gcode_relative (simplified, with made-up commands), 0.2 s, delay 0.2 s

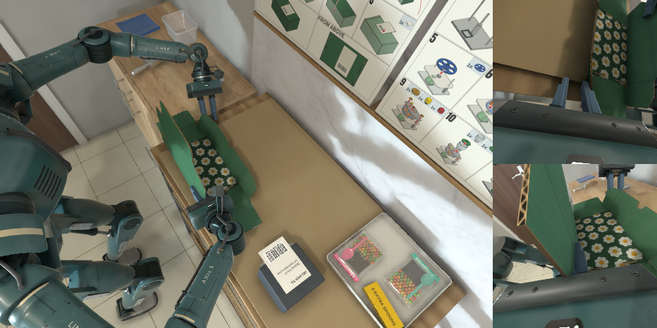R 420 -137 80, -7 93 -37, 100 5 -7, 3. L 576 120 40, -17 -68 -72, -96 -5 27, 24. Base. Camera 354 -522 815, 27 46 -85, 88 -47 2

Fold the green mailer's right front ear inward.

T1 G91 G1 X0.0 Y0.0 Z0.0 A0.0 B0.0 C0.0 S0.0
T2 G91 G1 X-7.5 Y-5.1 Z2.6 A-1.2 B-0.1 C0.5 S49.8
